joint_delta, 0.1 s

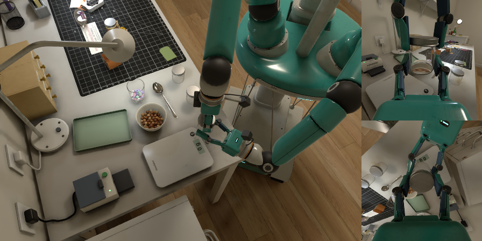R joints 0 31 89 -23 62 85, 529 -251 963, 0 0 -100, 96 28 0, 53. L joints -17 88 59 93 77 37, 529 -257 919, -13 -98 18, -99 13 1, 49. Torso joints 532. Camera 961 -189 1720, -46 -16 -87, -35 94 1

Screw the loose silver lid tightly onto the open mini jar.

R498501497495504558490 L501498507502497489490
